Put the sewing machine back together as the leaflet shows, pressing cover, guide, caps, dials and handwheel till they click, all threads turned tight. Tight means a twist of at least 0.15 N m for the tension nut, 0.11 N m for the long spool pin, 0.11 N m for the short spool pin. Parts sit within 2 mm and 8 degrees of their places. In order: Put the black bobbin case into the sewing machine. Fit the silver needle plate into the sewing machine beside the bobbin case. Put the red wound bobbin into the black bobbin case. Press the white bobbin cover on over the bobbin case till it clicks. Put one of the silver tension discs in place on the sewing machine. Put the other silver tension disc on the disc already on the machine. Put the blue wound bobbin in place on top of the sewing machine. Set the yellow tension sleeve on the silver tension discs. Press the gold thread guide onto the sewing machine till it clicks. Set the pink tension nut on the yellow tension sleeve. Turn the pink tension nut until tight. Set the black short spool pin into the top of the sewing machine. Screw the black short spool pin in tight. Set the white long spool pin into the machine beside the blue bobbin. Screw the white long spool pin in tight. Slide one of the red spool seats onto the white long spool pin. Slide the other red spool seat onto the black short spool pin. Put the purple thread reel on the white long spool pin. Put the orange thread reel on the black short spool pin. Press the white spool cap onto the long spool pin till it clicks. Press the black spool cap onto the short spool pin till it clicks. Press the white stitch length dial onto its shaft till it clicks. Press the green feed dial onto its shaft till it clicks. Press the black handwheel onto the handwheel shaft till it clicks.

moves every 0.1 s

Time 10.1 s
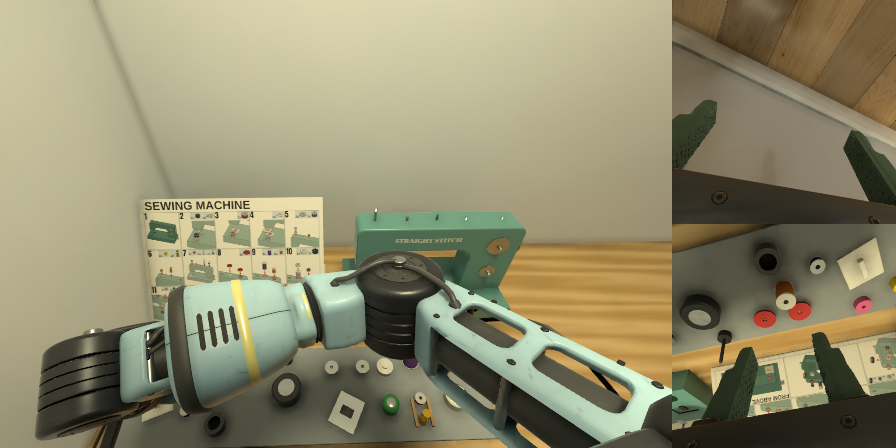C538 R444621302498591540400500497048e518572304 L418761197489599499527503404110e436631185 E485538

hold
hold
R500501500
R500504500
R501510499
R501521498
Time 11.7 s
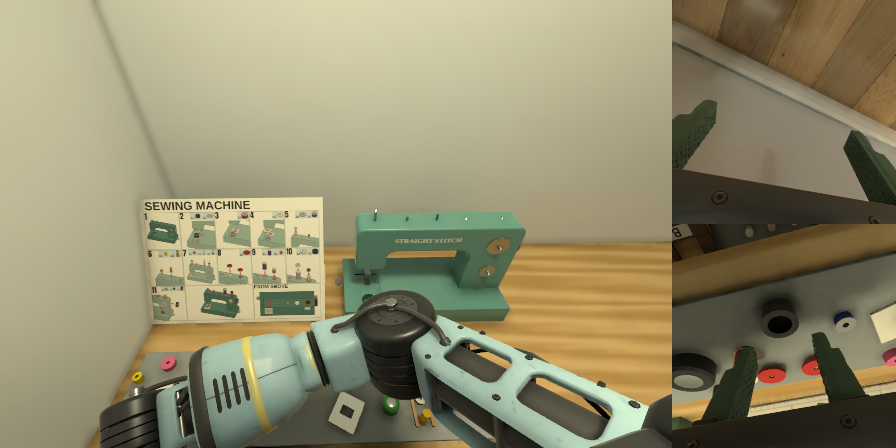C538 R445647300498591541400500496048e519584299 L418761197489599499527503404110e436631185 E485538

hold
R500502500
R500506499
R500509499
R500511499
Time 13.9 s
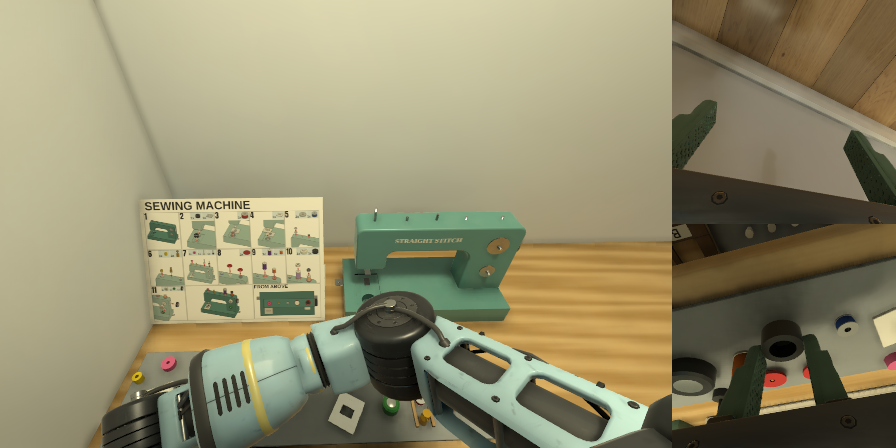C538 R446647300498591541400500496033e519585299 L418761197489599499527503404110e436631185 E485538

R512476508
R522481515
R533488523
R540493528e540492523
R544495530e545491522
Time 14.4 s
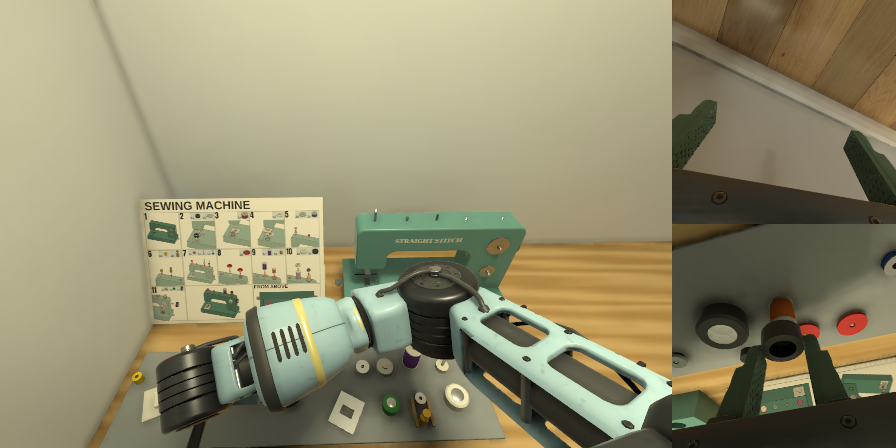C538 R461639310498591541400500496033e533580308 L418761197489599499527503404110e436631185 E485538

R545495530e546492518
R544495530e547492515
R544495530e547491512
R544495530e547490508
R544495530e546490505
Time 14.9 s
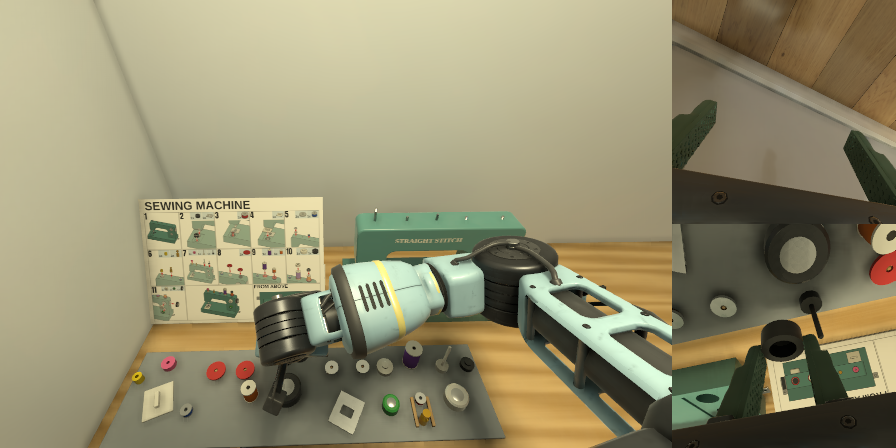C538 R485637327498591541400500496033e559576316 L418761197489599499527503404110e436631185 E485538

R544495530e546490502
R544495530e545490500
R544493530e543488497
R544495530e542489495
R541495530e538490493
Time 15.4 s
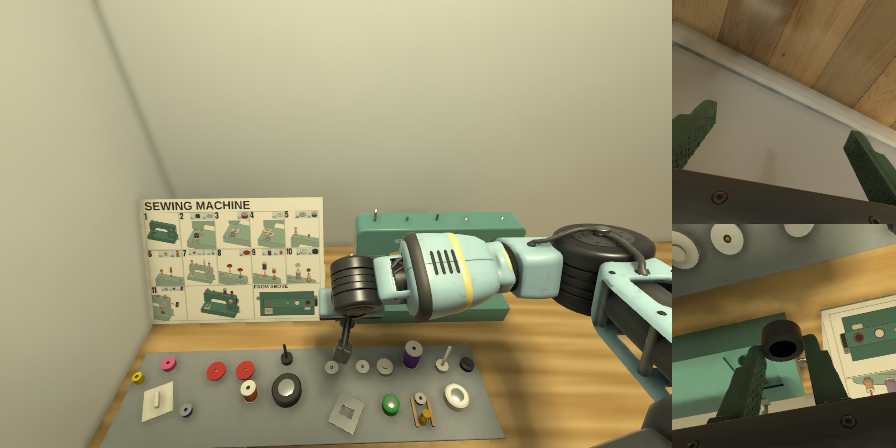C538 R508634343498591540400500496033e583570316 L418761197489599499527503404110e436631185 E485538

R538497529e532492492
R530499527e523493493
R522504524
R512508522
R504510521
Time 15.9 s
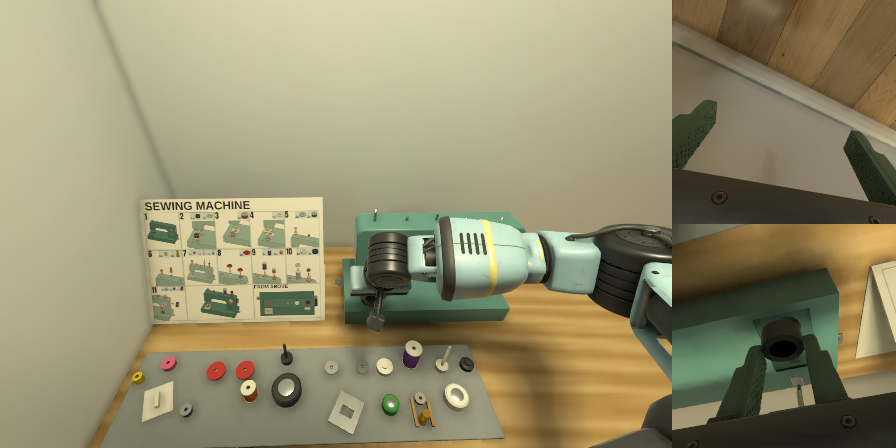C538 R521635357499591540400500496033e594568313 L418761197489599499527502404110e436631186 E485538

R500511519
R499510518
R500508514
R499505509
R500503504
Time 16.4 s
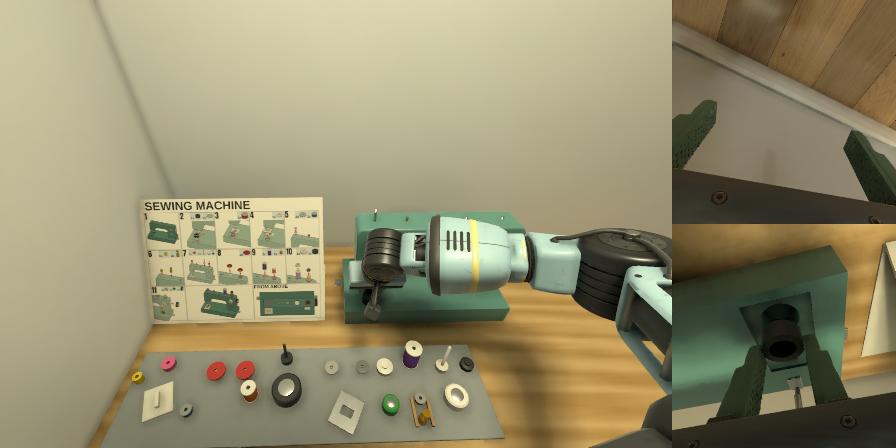C538 R520640364499591541400500496033e590570313 L418761197489599499527503404110e436631185 E485538

hold
R500500500
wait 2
R500502500
R500505500
R499508499
R499509499
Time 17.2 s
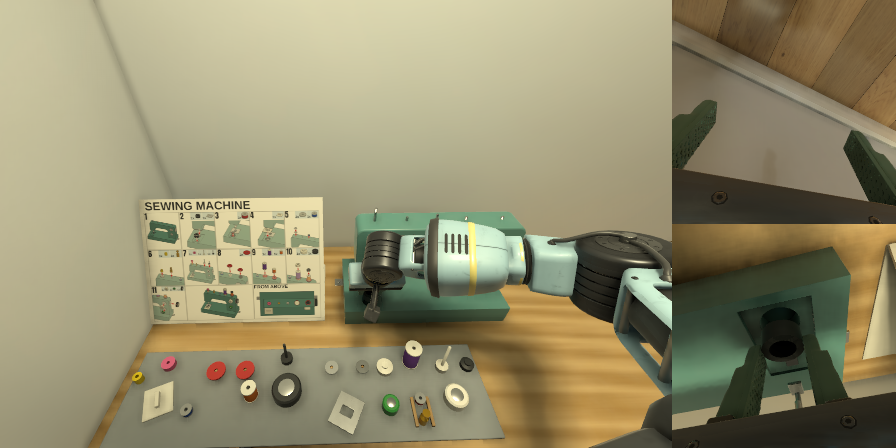C538 R520642364499591541400500496033e590571313 L418761197489599499527503404110e436631186 E485538

R500509500501500500500
R500508500
R500507500e498500501
R500507500
R500505500
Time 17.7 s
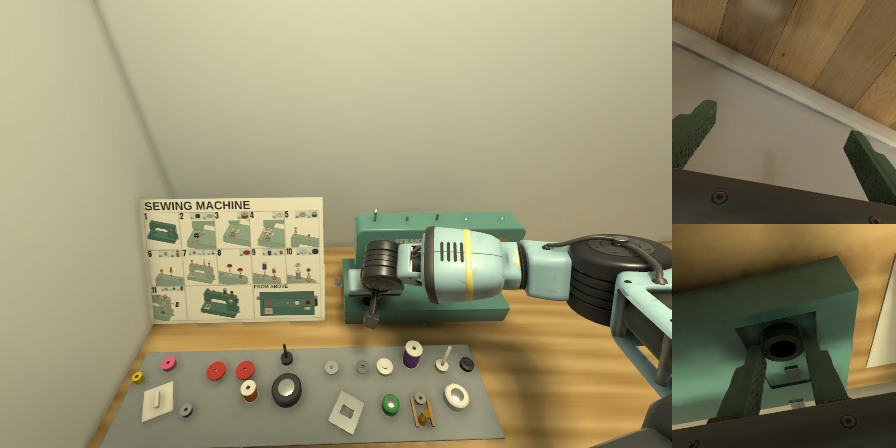C538 R520646364499591541400500496033e589572313 L418761197489599499527503404110e436631185 E485538

R500504500
hold
hold
R500501500500500500510
R500501500500500500505
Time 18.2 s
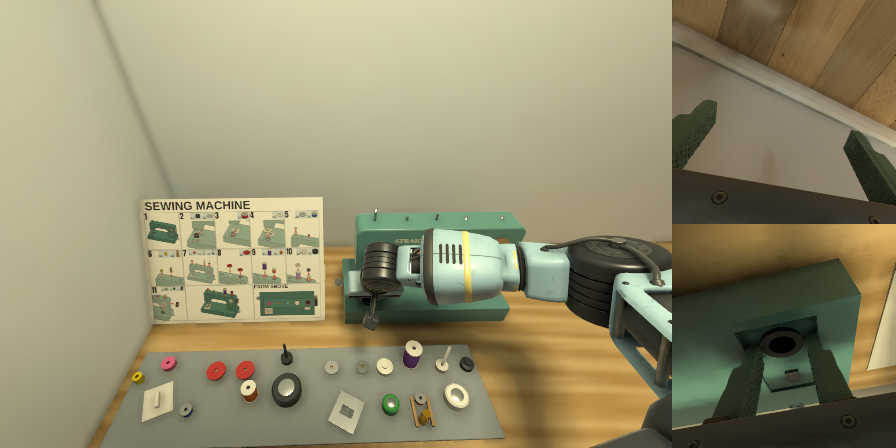C538 R520647364499591541400500497039e589573313 L418761197489599499527503404110e436631185 E485538

hold
hold
R499500500
R499497500
R499493498
R498489492501497501500
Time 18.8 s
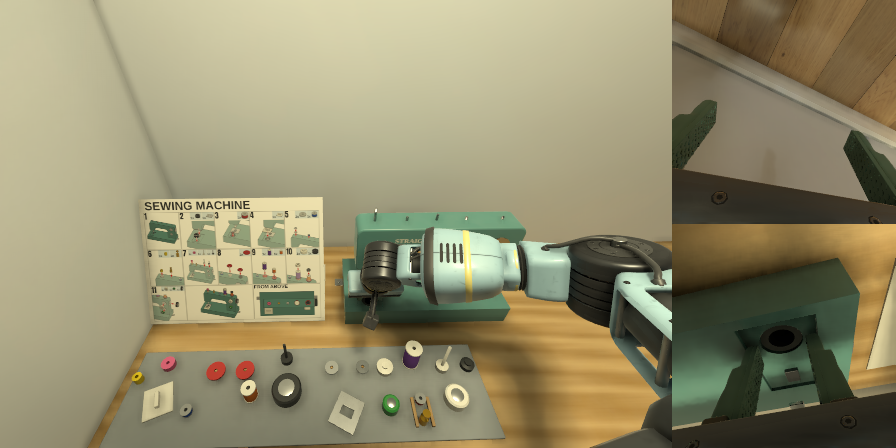C538 R520646364499591541400500496038e589572313 L418761197489599499527503404110e436631185 E485538

R497489484502492502533
R495493471504484503500
R492498459507478504500
R490502451508474505500e527502486
R489503448508473505500e525502486
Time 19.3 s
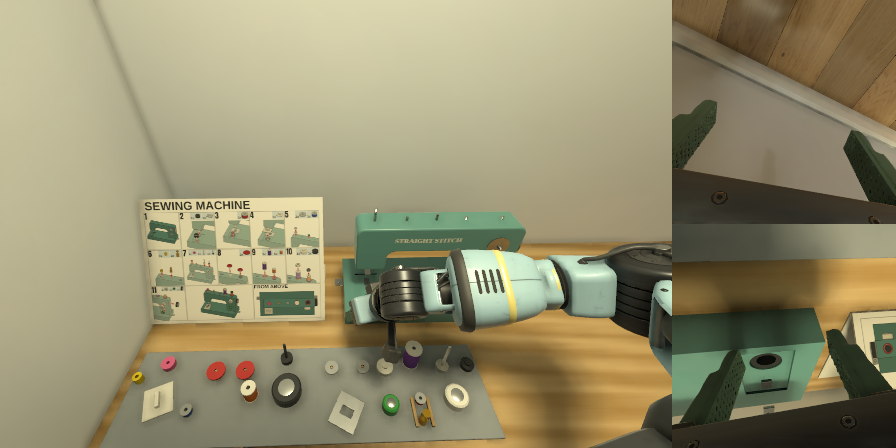C538 R517643347480586546406496466071e600572309 L418761197489599499527503404110e436631185 E485538

R488502447508472505500e524505485
R488503446508472505500e522507484
R488502446508472506500e519507485
R489503447508472506500e517506486
R491505451507475505500
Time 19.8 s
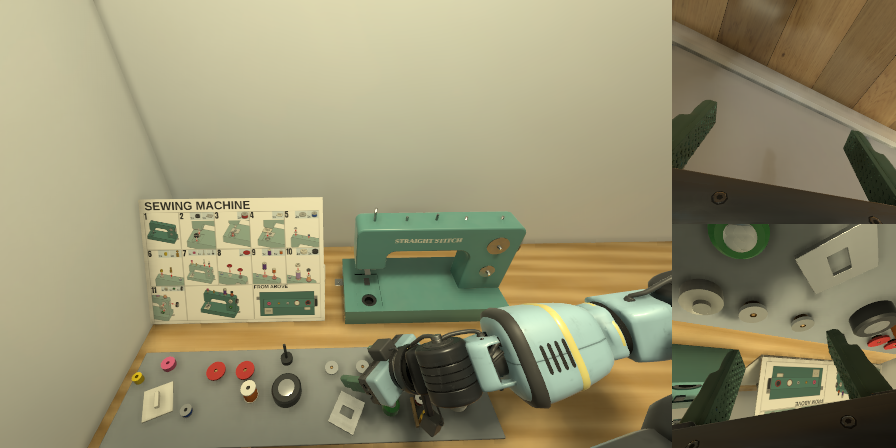C538 R511644317448576539436497423071e611575301 L419761196489599499527502404110e436631185 E485538

R492505459506479504500
R494509471504486503500
R496511483502491502500
R499511493
R500508498
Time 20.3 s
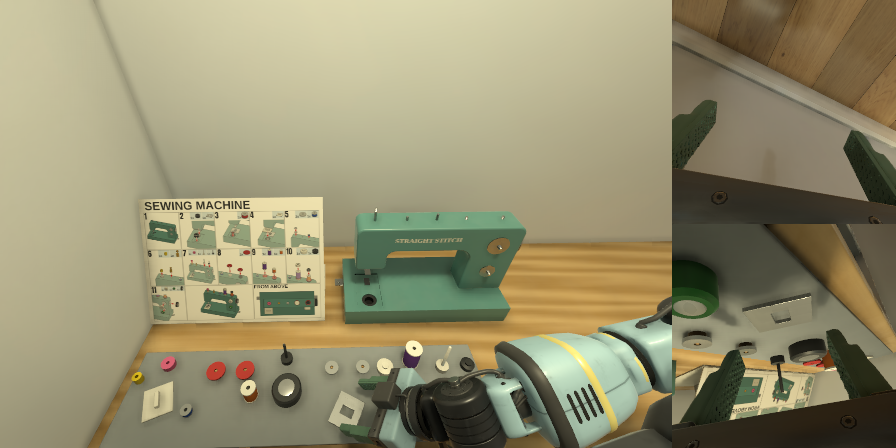C538 R508648304436571530457500410071e614579297 L418761196489599499527503404110e436631185 E485538

R500504500
hold
R500500501
hold
R500501500
R500503500
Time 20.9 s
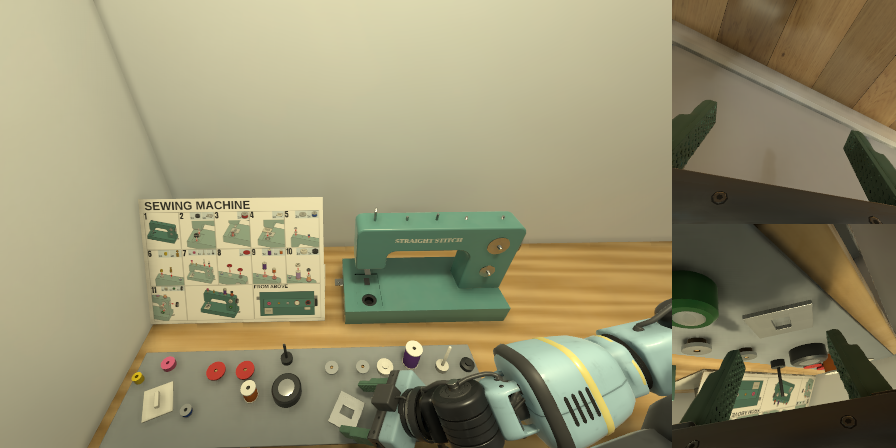C538 R508649304436571530457500410071e613580297 L418761196489599499527503404110e436631185 E485538

R500506500
R500509500501499500500
R500510499
R500510499500500500500
R499508500
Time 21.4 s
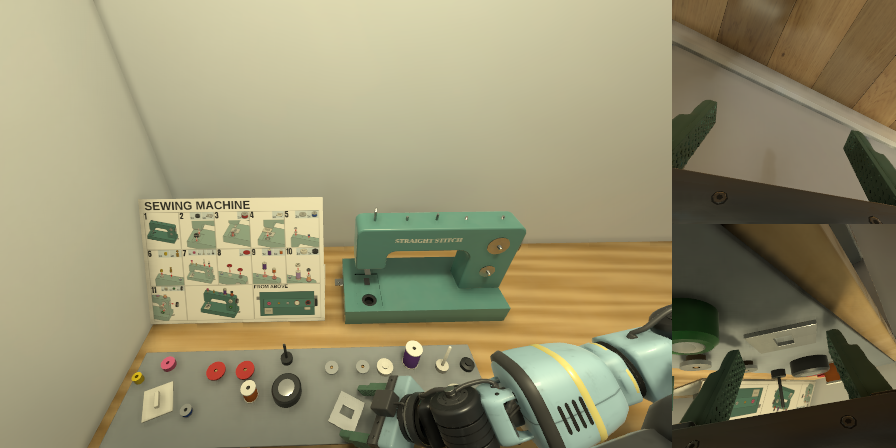C538 R508654303436571530457500410071e613582296 L418761196489599499527503404110e436631185 E485538

R500506500
R500504501
hold
hold
hold
R500500500500500500480
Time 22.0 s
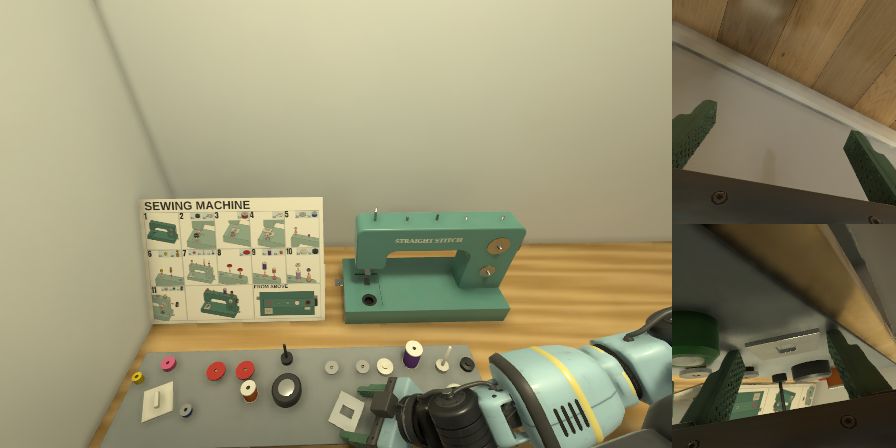C538 R508655304436571530457500410071e612584295 L418761196489599499527503404110e436631185 E485538

hold
hold
hold
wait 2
R500494499500500500490
R500487500e501490504
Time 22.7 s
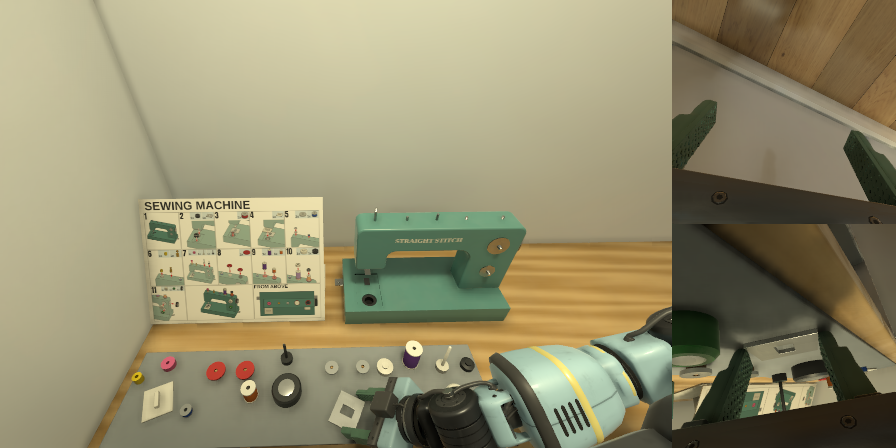C538 R508655303436571530457500410058e613583295 L418761196489599499527503404110e436631185 E485538

R500479501
R501475504500502500500
R503477514500507500500
R505483528500513500500
R506490542500519500500e496497505
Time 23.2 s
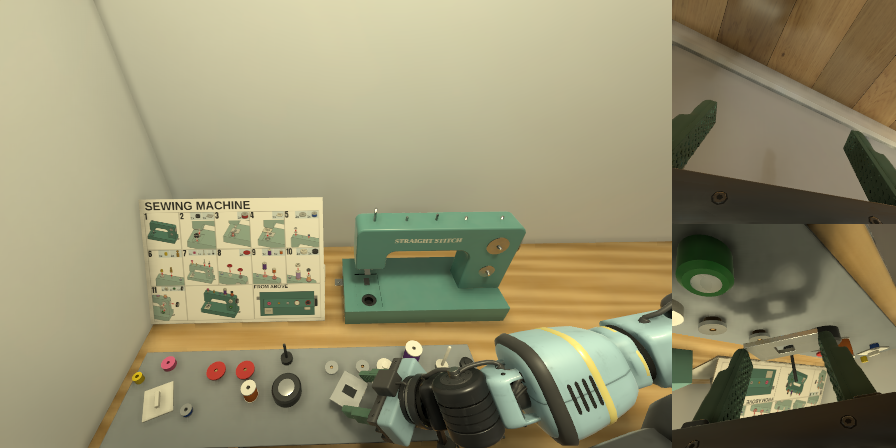C538 R509644310440571537448500414058e614577298 L418761197489599499527503404110e436631185 E485538

R508496552500524500500e491501507
R510498555500526500500e488504508
R511499556500527500500e486505509
R511499556500527500500e483505510
R511498555501527500500e480504511
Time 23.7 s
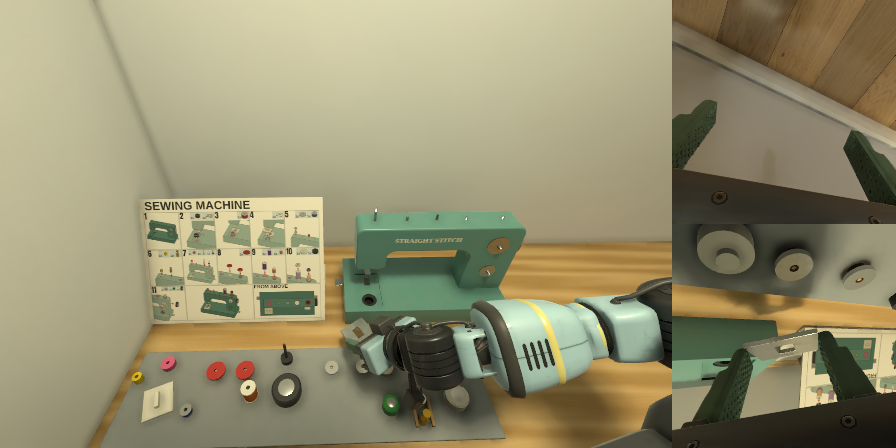C538 R514643339463571560415500447058e607579302 L418761197489599499528503404110e436631185 E485538

R511498554501527500500e477504512
R511498553500526500500e475505512
R510499549500523500500e476504512
R508499542500519500500e477502510
R505499533501513500500e482501508
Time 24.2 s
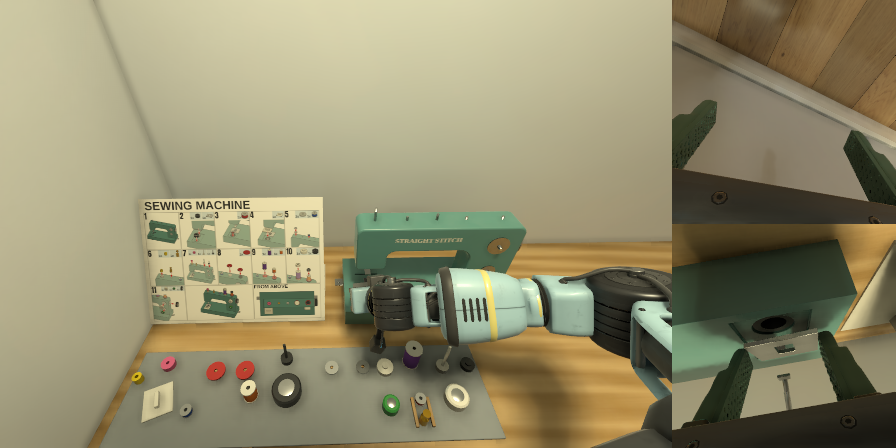C538 R519642366493571570401500489058e595581308 L419761196489599499527502404110e436631185 E485538

R503498525501507500500
R502500516500503500500
R500498510
R500500504
hold
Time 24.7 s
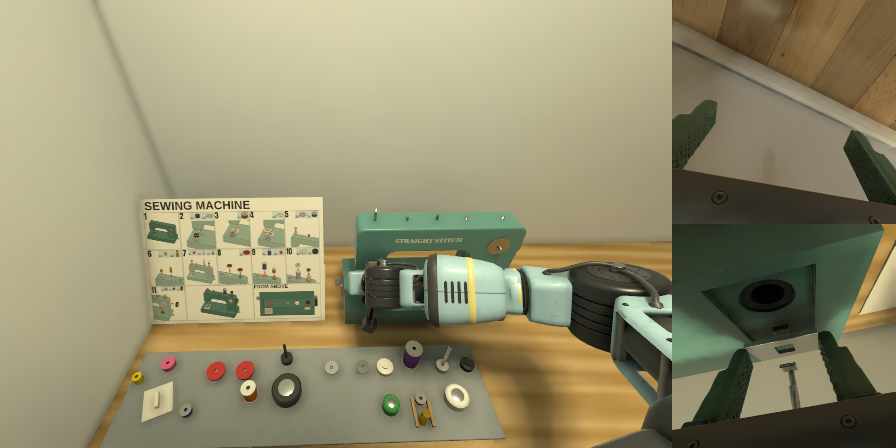C538 R520642374497571571400500496058e591581309 L418761196489599499527503404110e436631185 E485538

hold
R500500500
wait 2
R500500500500501500500
R500501499
R500502498500501500500
R500502498
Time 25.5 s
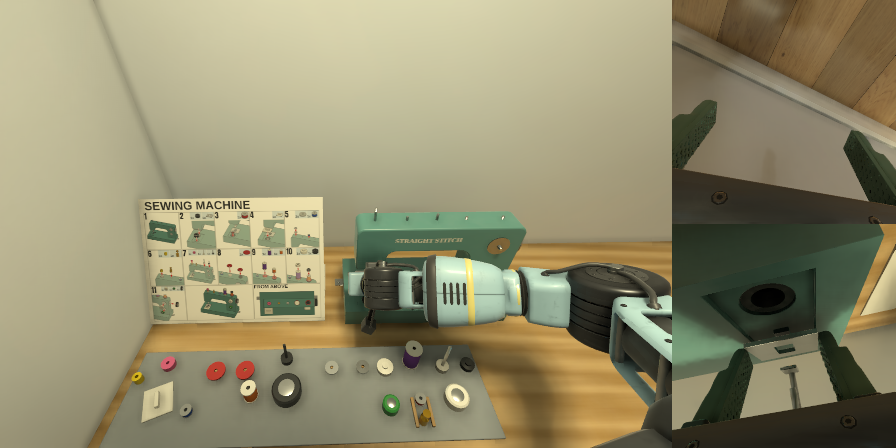C538 R520643374498571571400500497058e590581309 L418761196489599499527503404110e436631185 E485538

R499502499500501500500
R499503499
R500504500
R500505500
R500504500
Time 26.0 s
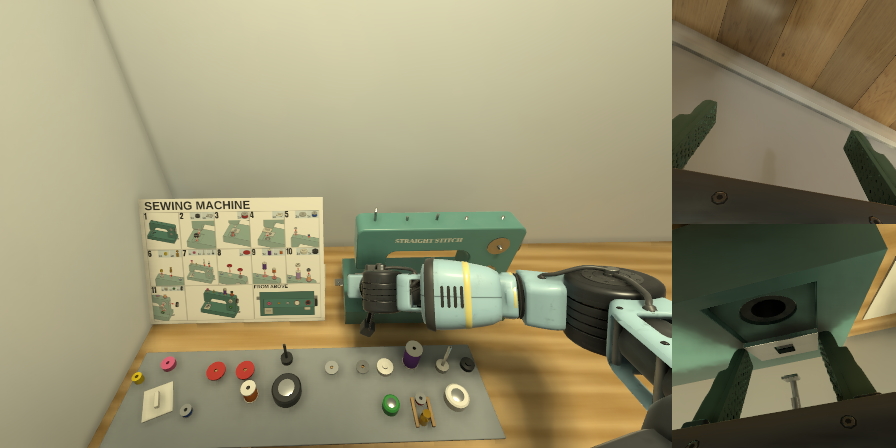C538 R520645373499571571400500498058e590582309 L418761196489599499527503404110e436631185 E485538

R500503499
hold
hold
R500500500
R500499500
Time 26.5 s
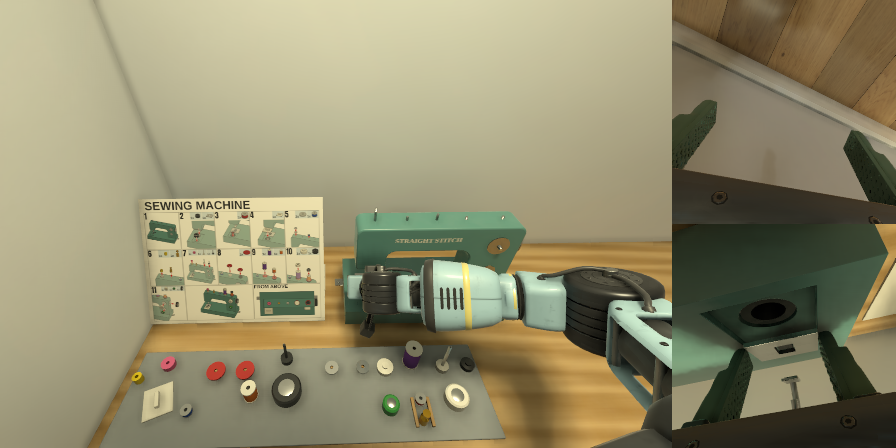C538 R520645373499571571400500498058e590582309 L418761196489599499527503404110e436631185 E485538

R500495500
R500492500
R500493501
R500496501
hold
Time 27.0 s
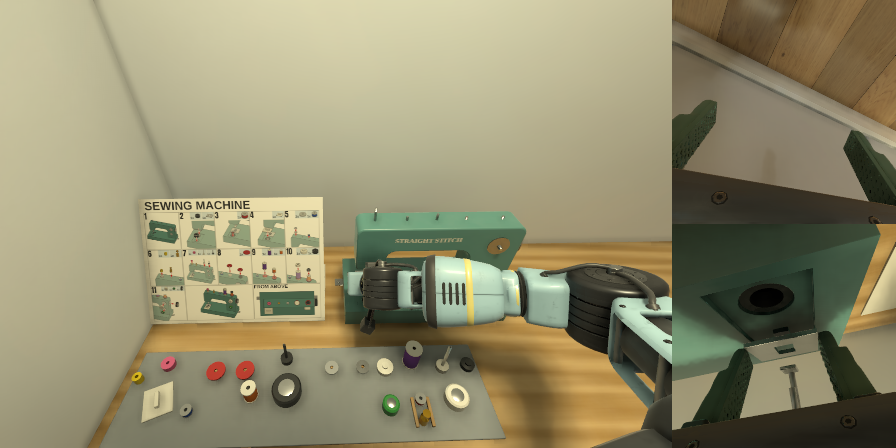C538 R520642374499571570400500498058e590581309 L418761196489599499527503404110e436631185 E485538

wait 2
R500500500500500499500
R500502500
R500504499
R500506499
R500506500
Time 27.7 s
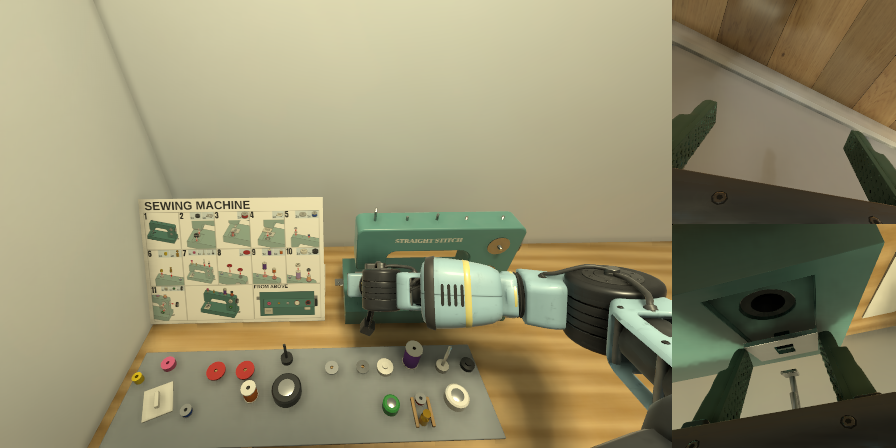C538 R520644373499571570400501498058e590582309 L418761196489599499527503404110e436631185 E485538

R500505500
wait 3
R500501500
hold
hold
R500502501
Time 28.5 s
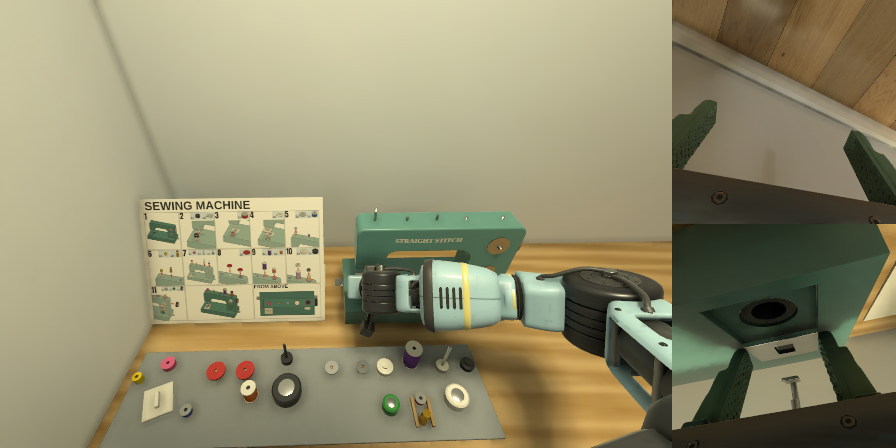C538 R520645374499571571400501498058e589583309 L418761196489599499527503404110e436631185 E485538

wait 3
R500501500
R500500501
R500499501
R500498501
hold
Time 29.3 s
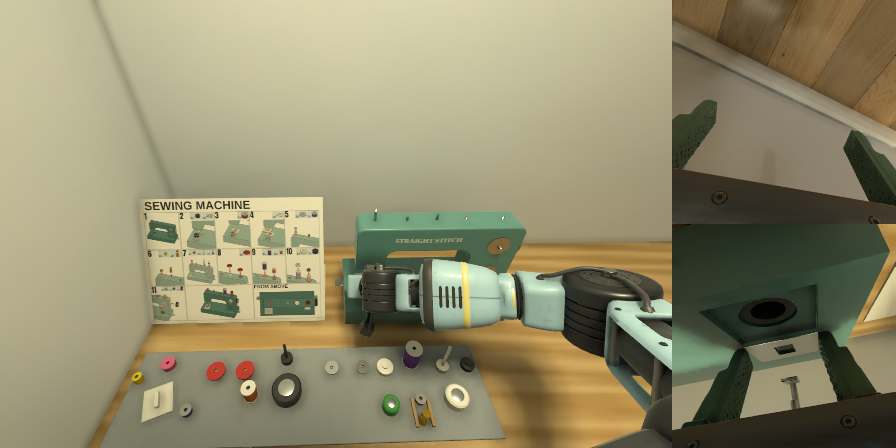C538 R520645374499571570400501498058e589583309 L418761196489599499527503404110e436631185 E485538

hold
hold
R500500500
R500502500
R500503500
R500503500e498498501
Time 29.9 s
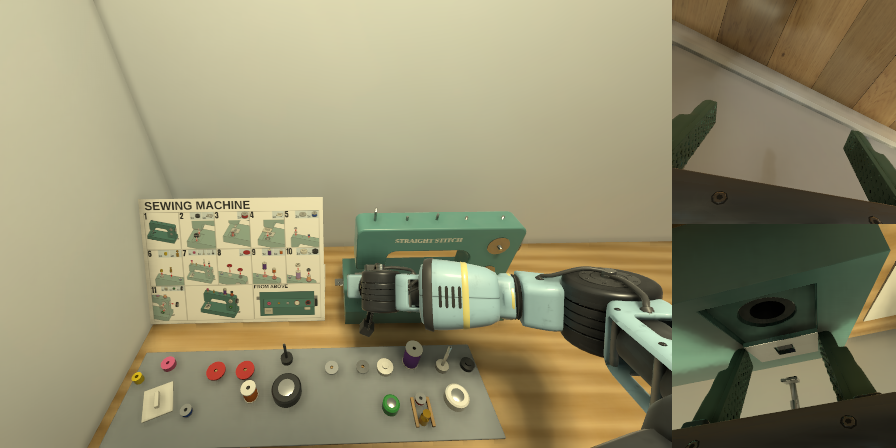C538 R520645374499571571400501498058e589583309 L418761196489599499527503404110e436631185 E485538

hold
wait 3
R501501499
R501500499
R501499500
hold
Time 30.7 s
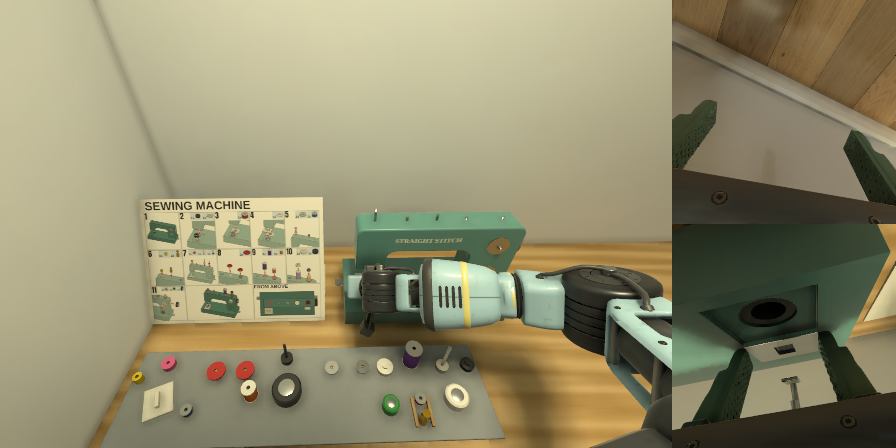C538 R520645374499571570400501498058e589582309 L418761197489599499527503404110e436631185 E485538

R500499500
R500500500
R500502500
hold
R500502499
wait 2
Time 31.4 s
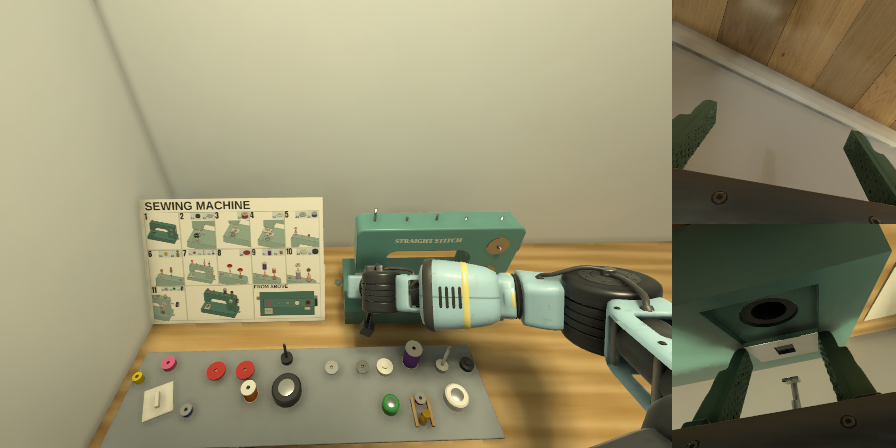C538 R520645374499571571400500498058e589582309 L418761197489599499527503404110e436631185 E485538

R500503500499500499510
R500503500499500499508
hold
hold
hold
hold
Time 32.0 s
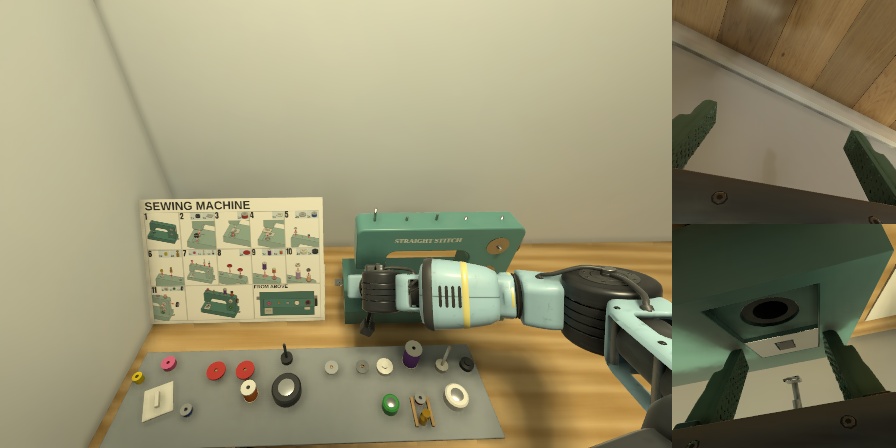C538 R520645374500571571400501498065e589582310 L418761197489599499527503404110e436631186 E485538

R499501494
R500499487
R500496478
R501493472
R503492469499501500500e511498497
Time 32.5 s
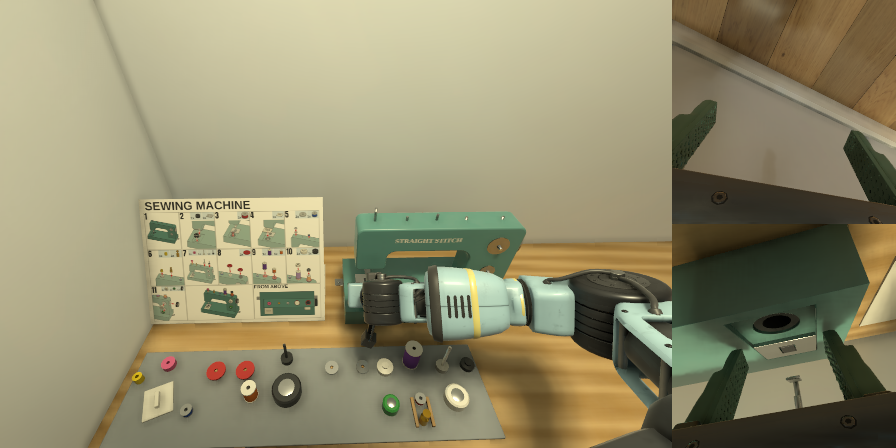C538 R520643366500571570400501498066e592583308 L418761197489599499527503404110e436631185 E485538

R507494466497503501468e511497496
R512495461494506501500e513499494
R517496456492508501500e515500492
R521498452490510502500e516501492
R522497451489511502500e517501491
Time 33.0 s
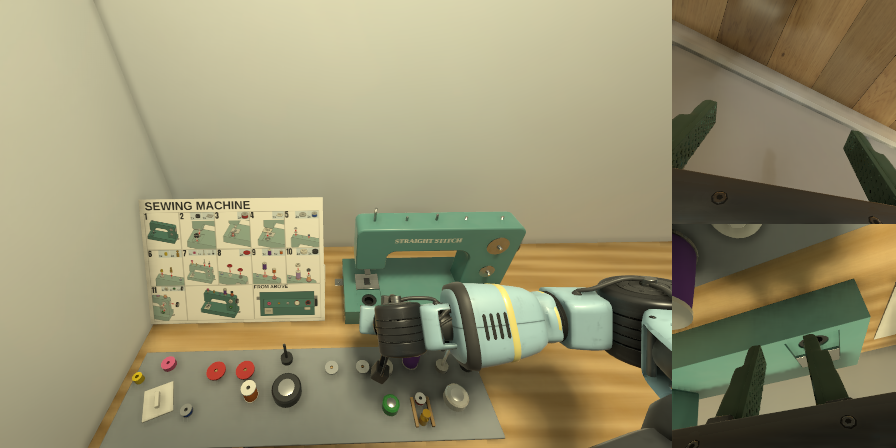C538 R527641344505579562400499510034e600582305 L418761197489599500527503404110e436631185 E485538

R523497450489512502500e516502490
R522497450489512502500e516501489
R521499452489511502500e515501489
R519500457490510502500e514501490
R515502466492508501500
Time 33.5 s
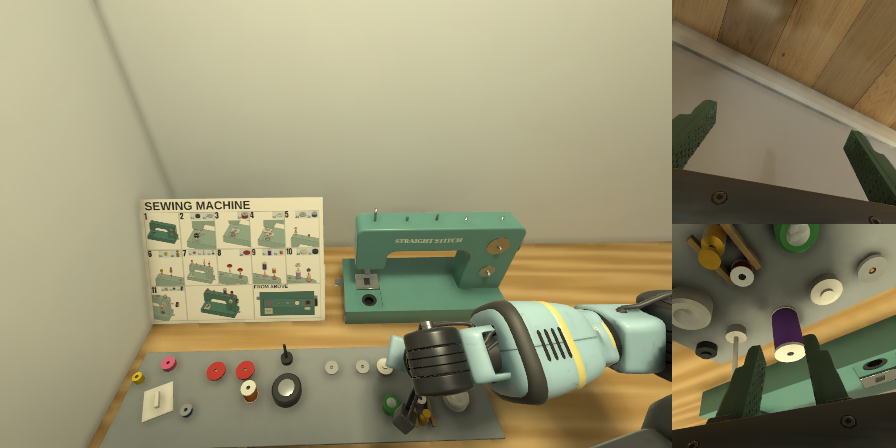C538 R539639318512589544405499530034e609583299 L418761197489599499527503404110e436631185 E485538

R511505476495506501500
R505508488497503500500
R502512495
R500514499
R500516500
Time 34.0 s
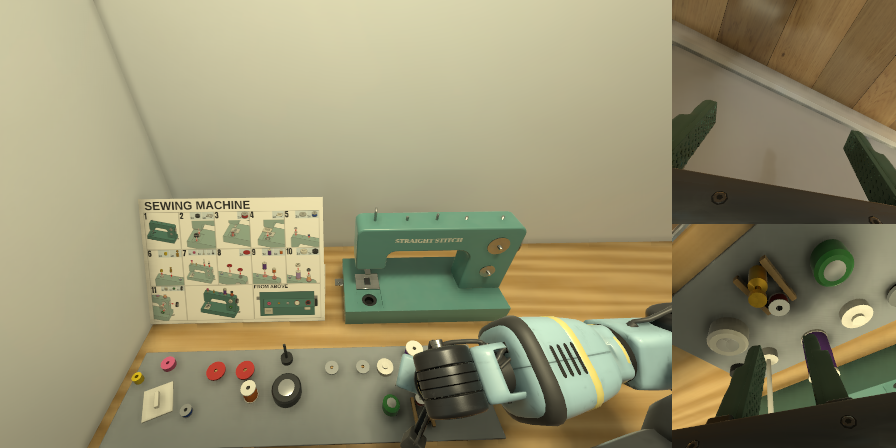C538 R542644311515591538406500535034e611585296 L418761196489599499527503404110e436631184 E485538

R500514500
R500510501
R499505500
hold
R500500500
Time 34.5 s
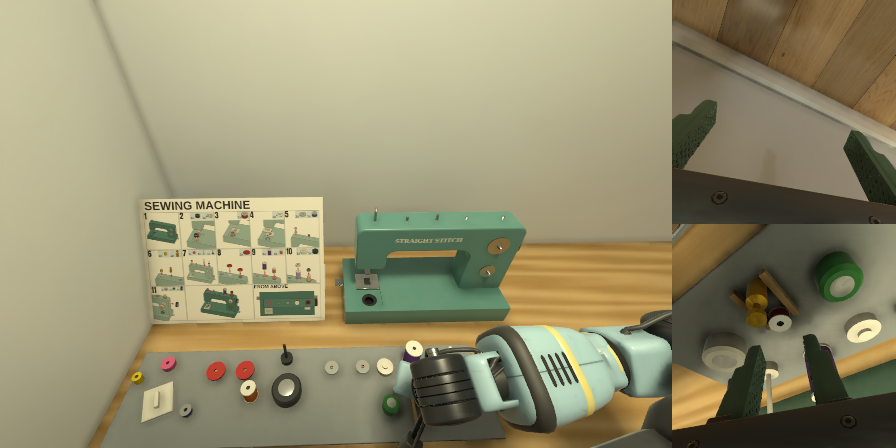C538 R542648311515591538406500535034e610587295 L418761196489599499527503404110e436631184 E485538

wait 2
R500503500500501501500
R500506500
R500509500
R500510499
R500510499
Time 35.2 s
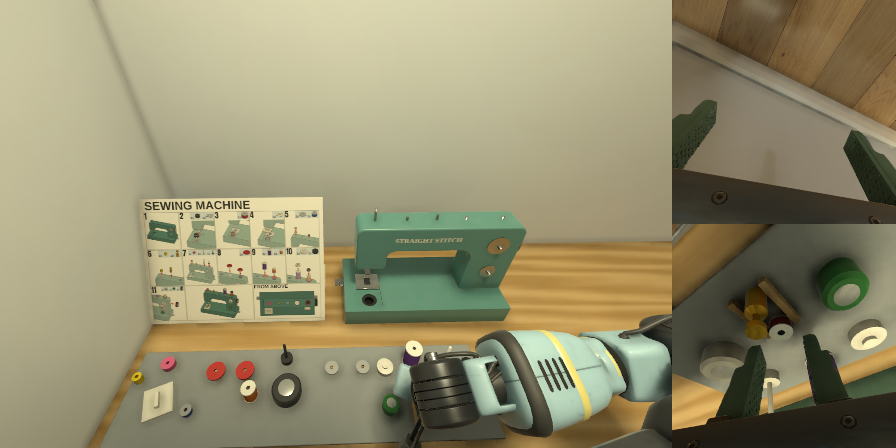C538 R542652311514591538407500535034e610588295 L418761196489599499527503404110e436631184 E485538

R500508500
R500506500
R500505500e499499501
hold
hold
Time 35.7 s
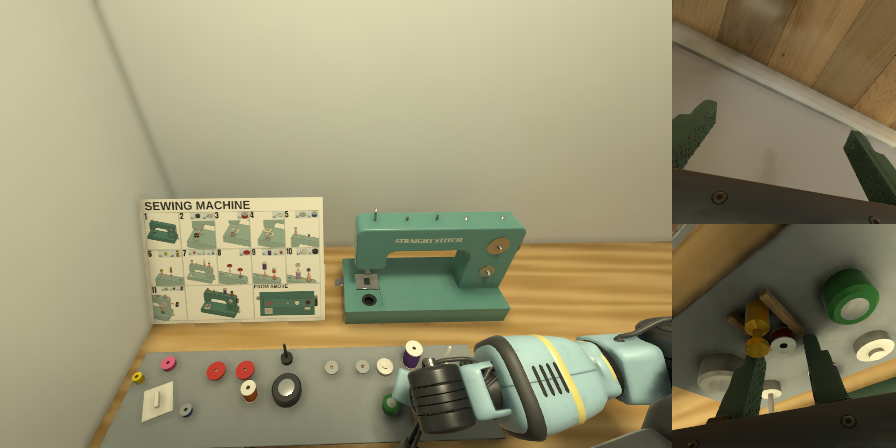C538 R542655312514591538407500535034e610589295 L418761197489599499527503404110e436631185 E485538

hold
R500501500500500500482
hold
hold
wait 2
R499501500500500500494
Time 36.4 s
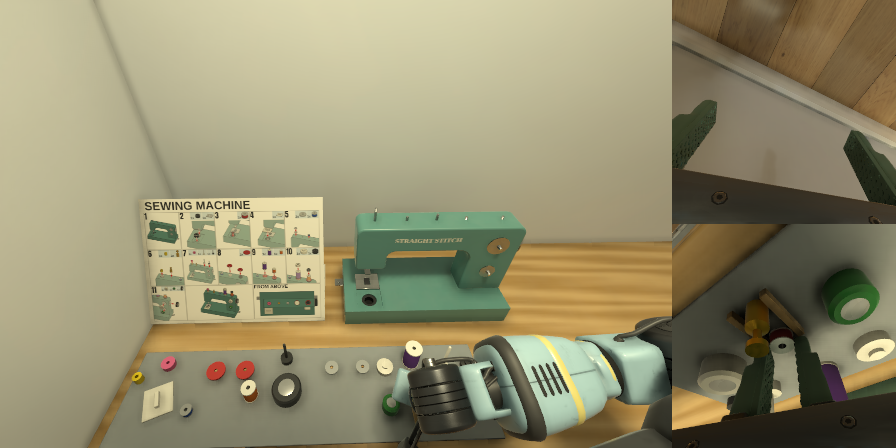C538 R542655311514591538407500536019e610589295 L418761197489599499527503404110e436631185 E485538

hold
hold
hold
R500494500
R500487500
R500478500
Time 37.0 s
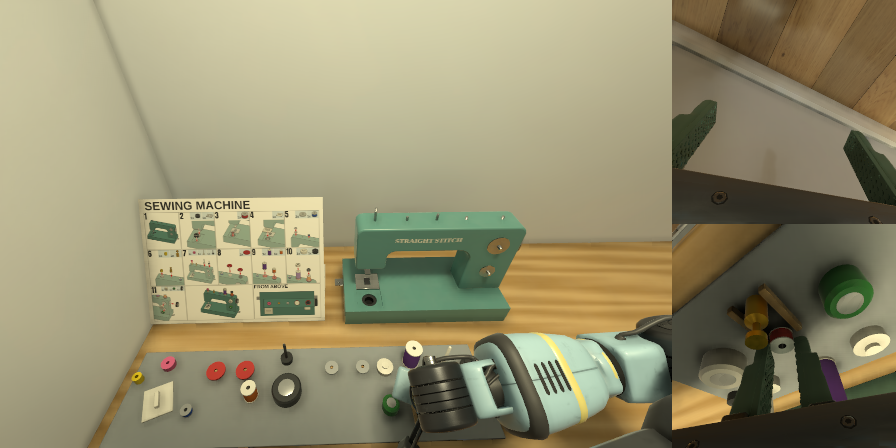C538 R542652311514591538406500535019e610588295 L418761197489599499527503404110e436631185 E485538

R501472500
R500470501
R498472505500499500500e500486508
R493479515500496500500
R489486527500494500500
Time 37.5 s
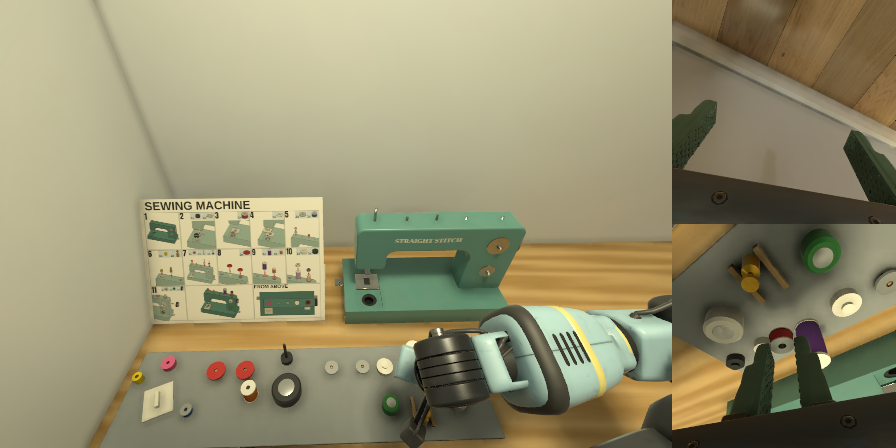C538 R541638314513591539406499533019e610582298 L418761197489599499527503404110e436631185 E485538

R484495538500491500500
R480499546500489500500
R479501550500489500500e484493514
R478502550500488500500e483493514
R478502550500488500500e482495513
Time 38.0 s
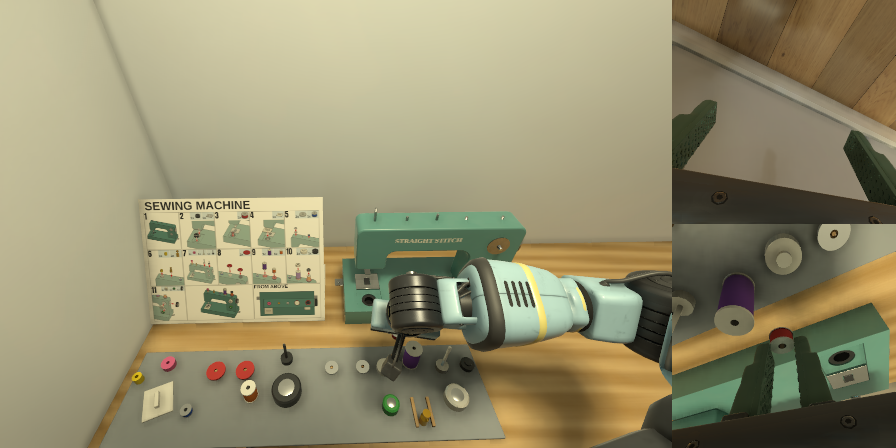C538 R530637338506592540401500515019e603579305 L418761197489599499527503404110e436631185 E485538

R479502548501489500500e480497512
R481502544501490500500e481497511
R485504539501491500500
R489507531500494501500
R493508522500496501500
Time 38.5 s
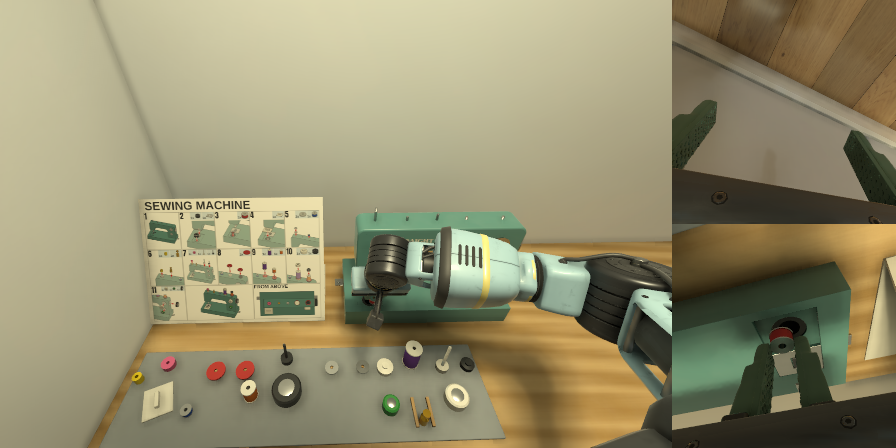C538 R521639360499591540400500498019e593578310 L419761196489599499527503404110e436631185 E485538

R497507513
R499506507
hold
R501502501
hold
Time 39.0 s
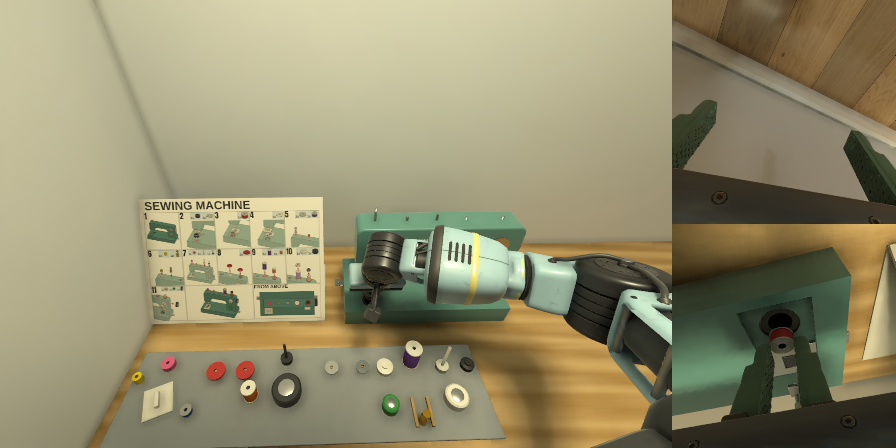C538 R520642364498591541400500496019e591579310 L418761197489599499527503404110e436631185 E485538

hold
hold
R500502500
R499504500
R499507500
R499508500
